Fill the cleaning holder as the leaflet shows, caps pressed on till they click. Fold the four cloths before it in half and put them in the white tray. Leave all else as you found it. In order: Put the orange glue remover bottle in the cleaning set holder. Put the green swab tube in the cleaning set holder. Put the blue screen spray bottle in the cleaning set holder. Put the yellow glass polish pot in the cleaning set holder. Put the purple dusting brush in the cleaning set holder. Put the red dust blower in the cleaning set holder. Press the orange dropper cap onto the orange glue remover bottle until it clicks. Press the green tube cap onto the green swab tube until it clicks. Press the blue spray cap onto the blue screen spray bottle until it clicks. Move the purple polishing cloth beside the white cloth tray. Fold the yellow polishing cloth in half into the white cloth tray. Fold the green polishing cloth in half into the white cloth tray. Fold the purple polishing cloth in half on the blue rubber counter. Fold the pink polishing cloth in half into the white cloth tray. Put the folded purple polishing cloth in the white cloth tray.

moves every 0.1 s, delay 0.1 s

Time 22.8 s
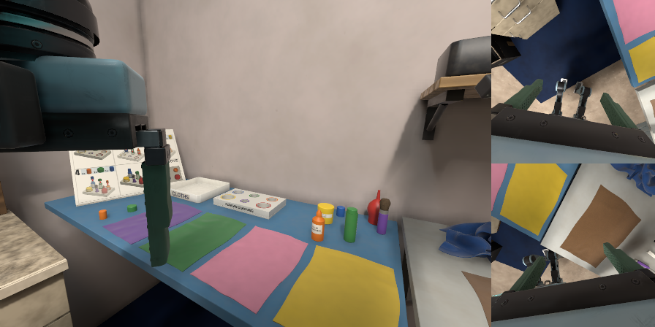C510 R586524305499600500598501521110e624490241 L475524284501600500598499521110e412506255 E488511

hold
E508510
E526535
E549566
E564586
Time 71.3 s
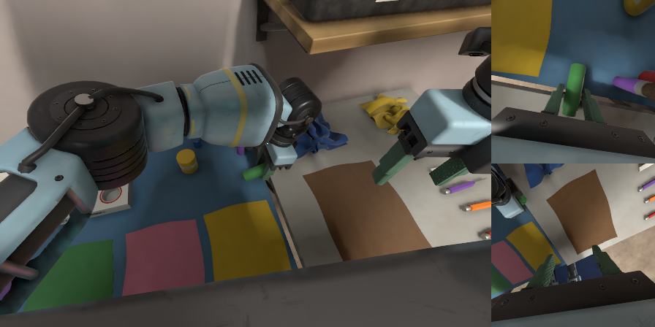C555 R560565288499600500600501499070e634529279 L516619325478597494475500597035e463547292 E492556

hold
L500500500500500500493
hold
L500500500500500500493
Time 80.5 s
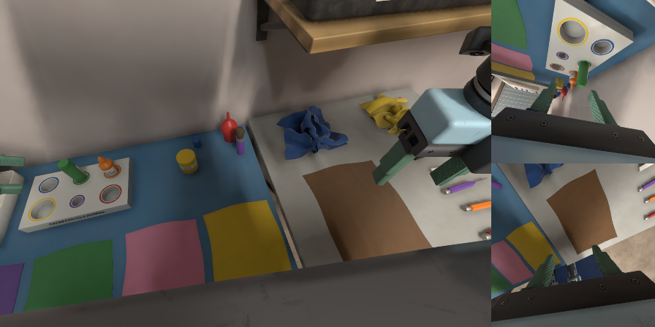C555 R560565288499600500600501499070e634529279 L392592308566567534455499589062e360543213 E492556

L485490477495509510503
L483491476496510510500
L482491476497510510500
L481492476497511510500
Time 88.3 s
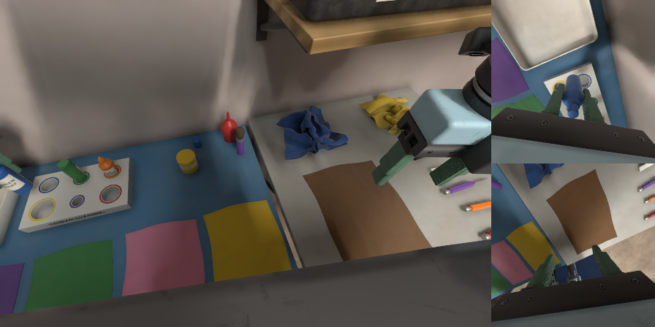C555 R560565288499600500600501499070e634529279 L380599312499600500534500594033e363543235 E492556

L507509510
L504510505
L502510503
L501508501
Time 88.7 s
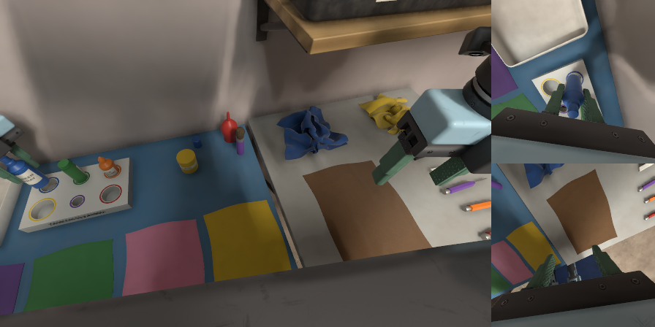C555 R560565288499600500600501499070e634529279 L383603316499600500534500594033e365544241 E492556

L500505500
L500502500
hold
hold
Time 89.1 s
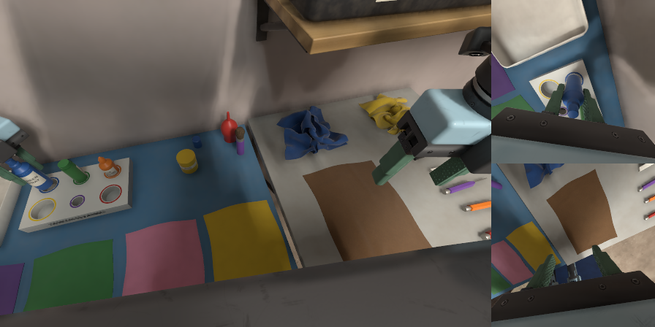C555 R560565288499600500600501499070e634529279 L383605316499600500534500594033e366545241 E492556

hold
L500500501
L501501501
L501501501
L501502501
L500504501500499500500
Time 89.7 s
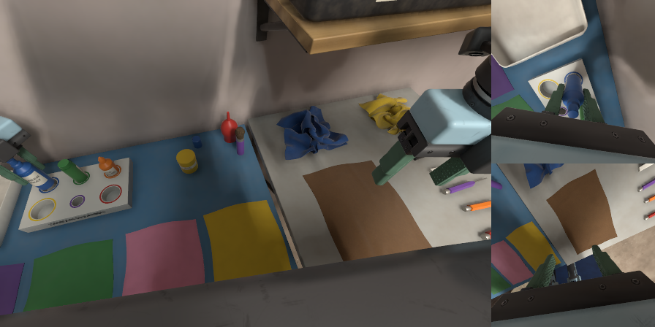C555 R560565288499600500600501499070e634529279 L384605317500600500534500594033e366545241 E492556

L500506500
L500507499
L500507499
L500507500
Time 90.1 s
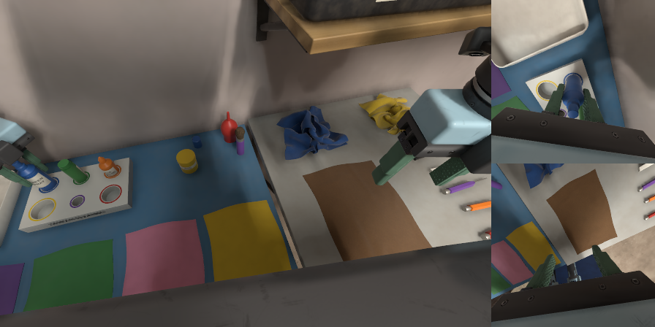C555 R560565288499600500600501499070e634529279 L384608317500600500533500594033e366546242 E492556

L500507500
L500506500
L500504500
L500503500
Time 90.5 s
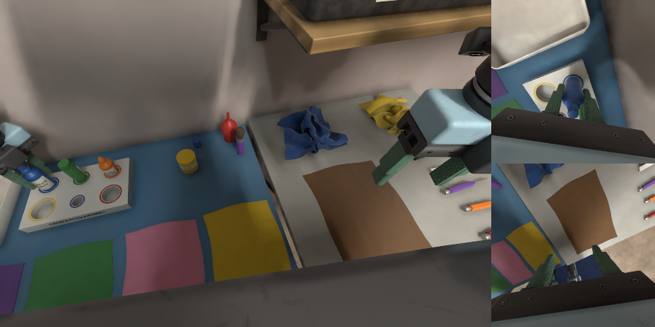C555 R560565288499600500600501499070e634529279 L384611317500600500533500594033e366547242 E492556

hold
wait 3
L500501500500500500523
hold
hold
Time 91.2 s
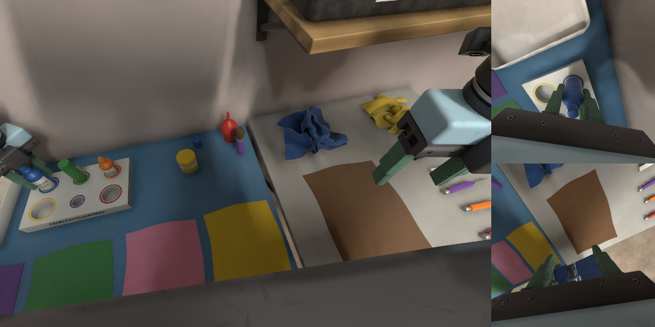C555 R560565288499600500600501499070e634529279 L384611317500600500533500594035e366547242 E492556

L500500500
hold
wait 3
L500497500
L500493500
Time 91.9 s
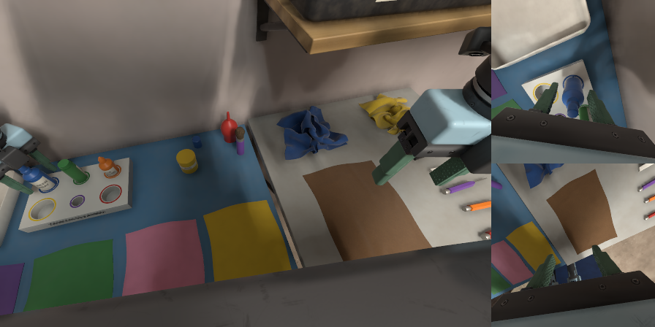C555 R560565288499600500600501499070e634529279 L384612317500600500533500594056e366547242 E492556

L500487500
L500482500
L500475500
L501471500
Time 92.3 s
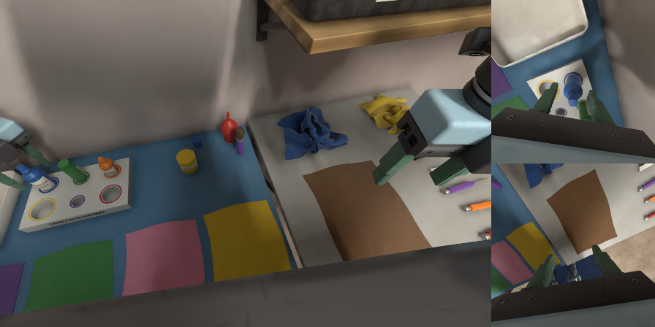C555 R560565288499600500600501499070e634529279 L384605317500600500533500594056e366546241 E492556

L504467499500502500500
L509466498499504500500
L520471497499509500500
L532478498500513500503e503491508
